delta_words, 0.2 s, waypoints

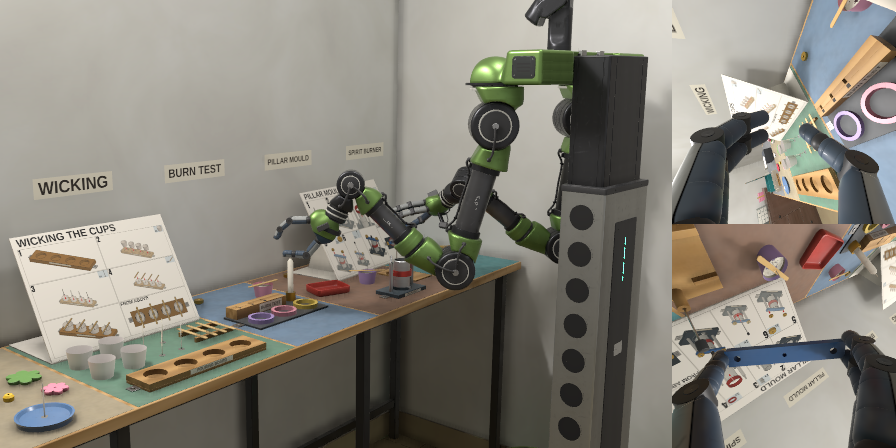R 205 435 2355, -89 44 16, -36 -44 -82, 124, tips 0 -71 147, 12 70 147, -12 70 147. L -136 429 1987, -91 42 5, 41 91 -11, 33, tips 0 25 146, 12 -25 147, -12 -24 147. Base. Camera 1426, 0 19 98, 100 0 0

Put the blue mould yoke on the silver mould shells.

R left 1 up 9 near 14 tipnear 19 cw 7 tipleft 5 close 15t500515504i500487503m500487504 L left 29 up 20 away 39 tipaway 20 ccw 5 tipright 2 close 1t500500500i500500500m500500500 B500500500
